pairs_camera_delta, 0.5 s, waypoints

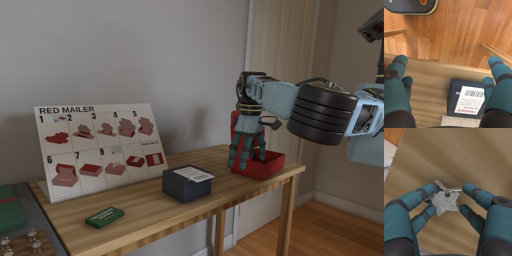R 249 105 1348, -4 98 18, -22 16 -96, 37, tips 19 -25 131, 19 28 131, -19 26 131, -19 -27 131. L 163 92 765, -3 98 17, -63 12 -77, 112, tips 18 66 131, 19 -66 131, -19 -66 131, -19 66 131. Base. Camera 361, 4 -98 -18

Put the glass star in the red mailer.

R: position x=+44 y=-90 z=-37 rotation rx=-0.6 ry=+7.0 rz=+0.9 grip=-15 thumb thumb_x=+0 thumb_y=+12 thumb_z=-3 index index_x=+0 index_y=-21 index_z=-6 middle middle_x=+0 middle_y=-18 middle_z=-5 ring ring_x=+0 ring_y=+20 ring_z=-6 | L: position x=+0 y=+0 z=+0 thumb thumb_x=+0 thumb_y=+0 thumb_z=+0 index index_x=+0 index_y=+0 index_z=+0 middle middle_x=+0 middle_y=+0 middle_z=+0 ring ring_x=+0 ring_y=+0 ring_z=+0 | base forward=+0 left=+0 turn_left=+0.0
